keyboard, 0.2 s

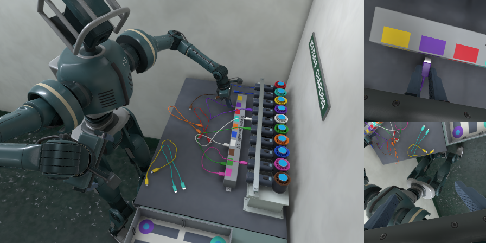R -211 542 420, 4 81 59, -30 57 -76, 110. L 252 967 1134, 32 94 -9, -25 0 -97, 14. Base. Camera 1012, -1 69 72, 100 1 0

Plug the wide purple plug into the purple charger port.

L> d3 s1 x14
